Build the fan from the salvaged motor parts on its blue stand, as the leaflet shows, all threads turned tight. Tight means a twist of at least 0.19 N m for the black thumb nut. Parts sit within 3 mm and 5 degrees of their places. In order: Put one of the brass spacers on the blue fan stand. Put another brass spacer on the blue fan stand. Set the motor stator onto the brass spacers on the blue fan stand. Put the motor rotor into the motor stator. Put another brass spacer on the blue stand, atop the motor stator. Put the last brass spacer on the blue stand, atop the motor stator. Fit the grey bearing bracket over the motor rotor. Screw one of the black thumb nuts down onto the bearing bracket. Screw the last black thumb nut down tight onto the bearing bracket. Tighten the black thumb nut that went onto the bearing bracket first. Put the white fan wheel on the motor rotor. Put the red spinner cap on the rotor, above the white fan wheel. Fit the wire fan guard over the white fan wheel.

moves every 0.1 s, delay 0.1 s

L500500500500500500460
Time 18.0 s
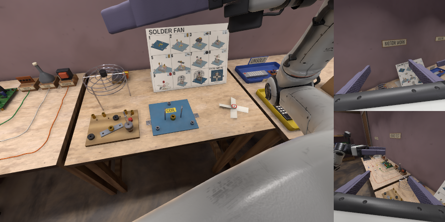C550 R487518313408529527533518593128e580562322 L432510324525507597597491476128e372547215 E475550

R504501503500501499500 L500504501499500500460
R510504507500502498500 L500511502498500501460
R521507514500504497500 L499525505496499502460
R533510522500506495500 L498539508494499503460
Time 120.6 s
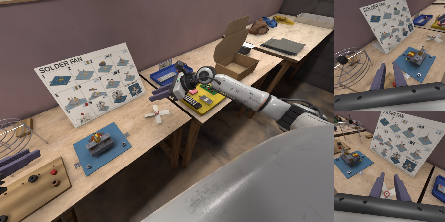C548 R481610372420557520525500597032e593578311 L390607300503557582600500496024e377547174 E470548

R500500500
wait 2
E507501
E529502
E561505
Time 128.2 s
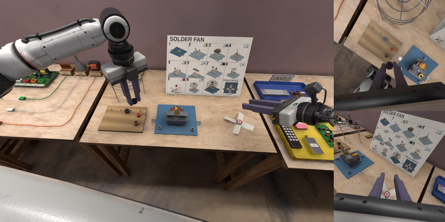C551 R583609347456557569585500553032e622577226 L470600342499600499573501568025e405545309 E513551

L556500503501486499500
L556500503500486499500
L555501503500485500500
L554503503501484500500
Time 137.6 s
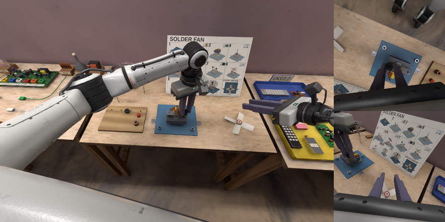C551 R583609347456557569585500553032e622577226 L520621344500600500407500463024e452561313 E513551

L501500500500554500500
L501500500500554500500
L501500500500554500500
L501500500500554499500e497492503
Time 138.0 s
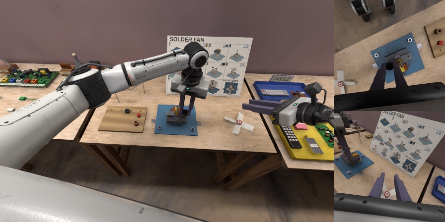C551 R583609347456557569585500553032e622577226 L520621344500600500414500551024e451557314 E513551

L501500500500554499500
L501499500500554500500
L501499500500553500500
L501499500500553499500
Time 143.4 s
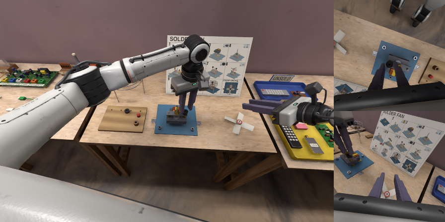C551 R583609347456557569585500553032e622577226 L520616344500600500419500441030e452558313 E513551

L500504500500458500500
L500513500500480500500
L500514500
L500507500
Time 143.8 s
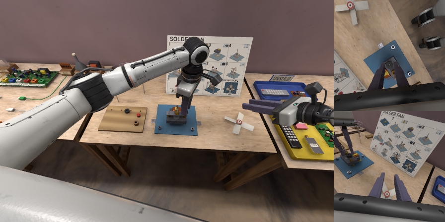C551 R583609347456557569585500553032e622576226 L520620344500600499456500410030e452562312 E513551

hold
hold
L500500500500500500486
hold
hold
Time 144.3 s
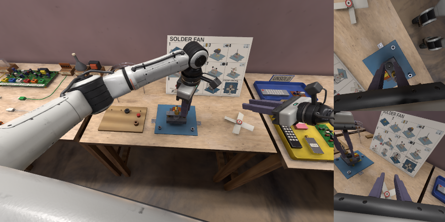C551 R583609347456557569585500553032e622577226 L520621344500600500456500410030e452562312 E513551

hold
L500500500
hold
L500500500500512500500
L500500500500534500500e498493503
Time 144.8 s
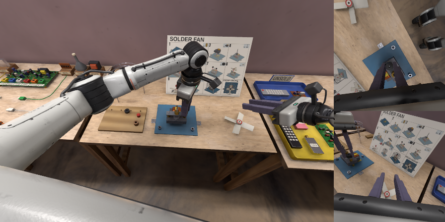C551 R583609347456557569585500553032e622577226 L520621344500600500456500410025e452562312 E513551

L500500500500549500500
L500500500500553500500
L500500500500553500500
L500500501500554500500e498492502
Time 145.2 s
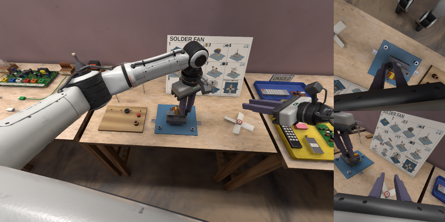C551 R583608347456557569585500553032e622576226 L520621344500600500411500454025e451559313 E513551

L500500501500554500500
L500500501501554500500
L501500501501554499500
L501500501500554499500
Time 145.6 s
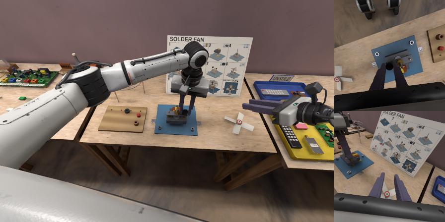C551 R583609347456557569585500553032e622577226 L520621344500600500406500533025e451557314 E513551

L501500501500554500500e499491502
L501500500501554500500
L501500500500554500500
L501500500500554500500
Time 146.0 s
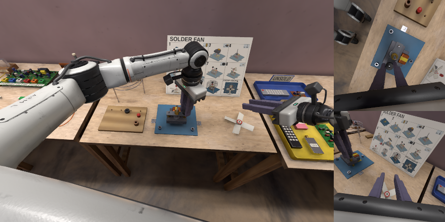C551 R583609347456557569585500553032e622577226 L519621344500600500468500595025e451554315 E513551

L501500500500554499500
L501500500500554499500
L501500500500554499500e499493502
L501500500500554500500
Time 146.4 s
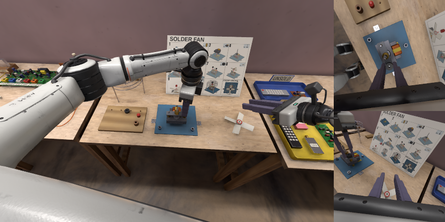C551 R583609347456557569585500553032e623577226 L519621344500600500547500588025e450552315 E513551

L501500500500554500500
L501500500500554500500
L501500500500554499500
L501500500500554499500
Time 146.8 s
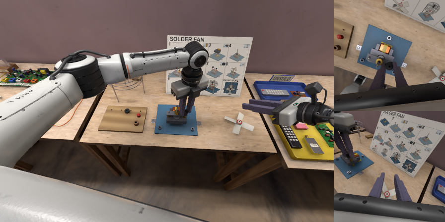C551 R583609347456557569585500553032e623577226 L520621344500600500596500527025e450551316 E513551

L501500500500554500500e500493501
L501500500500554499500
L501499500500554499500
L500499500500554499500
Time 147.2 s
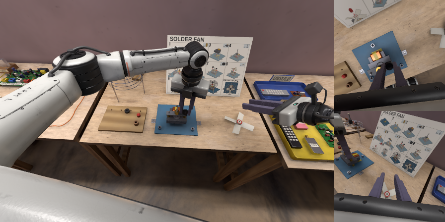C551 R583608347456557569585500553032e622577226 L520621344500600500586500449025e450549316 E513551

L500499500500541500500
L500499500500520500500
hold
hold
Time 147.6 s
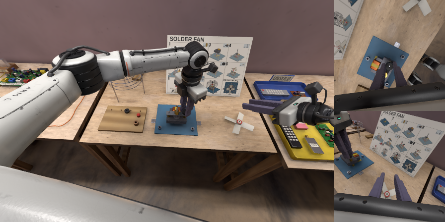C551 R583608347456557569585500553032e622576226 L520621344500600500553500415025e450548316 E513551

L500499500500500500510
L500499500500500500505
hold
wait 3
L500499500
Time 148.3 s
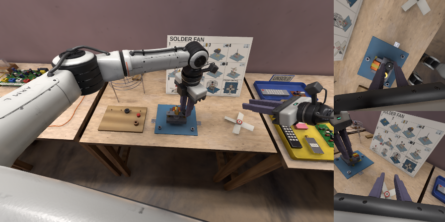C551 R583608347456557569585500553032e622576226 L520621344500600500552500415030e450548316 E513551

L500492500
L500486500500496500500
L500489500500477500500
L500497500500457500500e499498500
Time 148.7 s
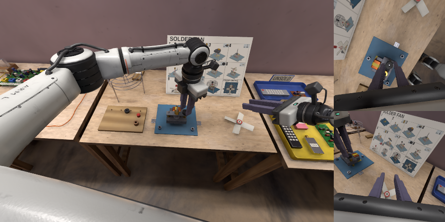C551 R583608347456557569585500553032e622576226 L520617345500600500558500418030e450547316 E513551

L500501499500448500500
L500500500500447500500
L500500500500447500500
L500500500500446500500e501501500
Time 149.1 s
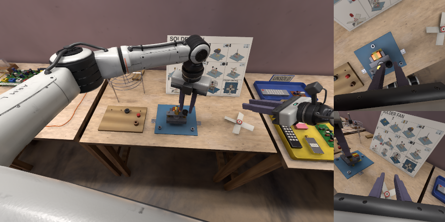C551 R583609347456557569585500553032e622576226 L520616344500600500596500472030e450547316 E513551

L500500500500446500500
L500500500500446500500
L500500500500446500500
L500500500500446500500e501501500
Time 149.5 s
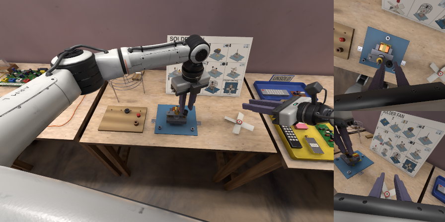C551 R583609347456557569585500553032e622576226 L520616344500600500587500550030e450549316 E513551

L500500500500447500500
L500500500500447500500
L499500500500446500500
L500500500499446500500
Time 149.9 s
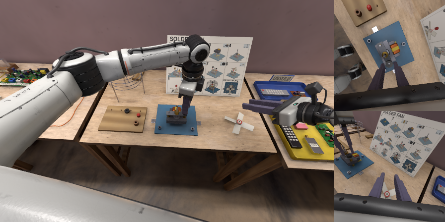C551 R583608347456557569585500553032e622576226 L520616344500600500514500599030e450551316 E513551

L500500500500446500500e500503499
L500501499500446500500
L500500500500446500500
L500500500499447500500e501503499
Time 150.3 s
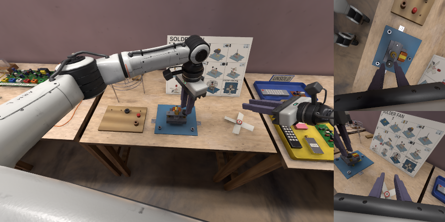C551 R583609347456557569585500553032e622577226 L520617344500600500437500578030e450553315 E513551

L500500500500447500500
L500500500500446500500
L500500500500446500500
L500500500500446500500e501504499
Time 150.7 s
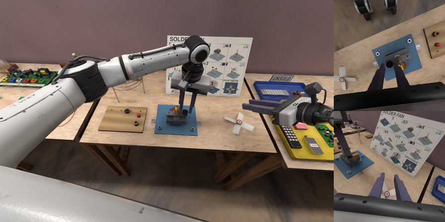C551 R583609347456557569585500553032e622577226 L520617344500600500402500519030e451554315 E513551

L500500500500446500500
L500500500500446500500
L500500500500446500500
L500500500500447500500e502504499
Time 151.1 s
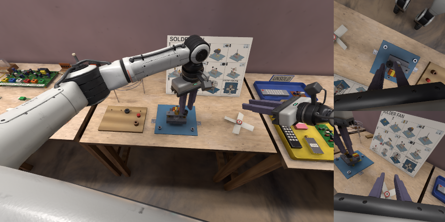C551 R583609347456557569585500553032e622577226 L520617344500600500425500433030e452558314 E513551

L500500500500447500500
L500502500500450500500
L500509499500469500500
L500514500500489500500
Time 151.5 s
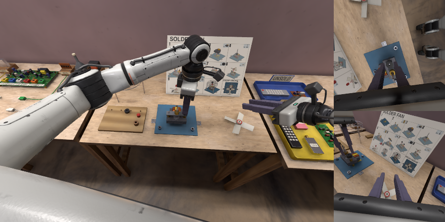C551 R583609347456557569585500553032e622577226 L520617344500600500490500401030e452560313 E513551

L500511500
hold
hold
L500500500500500500486
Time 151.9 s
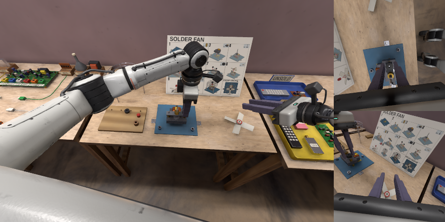C551 R583609347456557569585500553032e622577226 L520621344500600500494500400030e452562312 E513551

hold
hold
L500500500
L500500500500504500500
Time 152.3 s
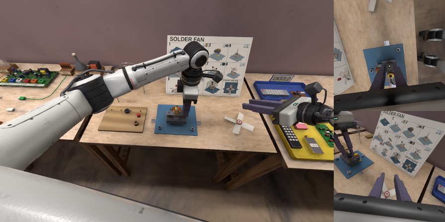C551 R583609347456557569585500553032e622577226 L520621344500600500494500400024e452562312 E513551

L500500500500523500491
L500500500500543500500e497492503
L500500500500551500500
L500500500500553499500
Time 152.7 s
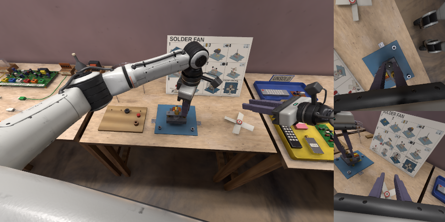C551 R583609347456557569585500553032e622577226 L520621344500600500453500412024e452560313 E513551

L500500500500554499500
L500500500500554500500
L500500500500554500500e500491503
L500500501500554500500
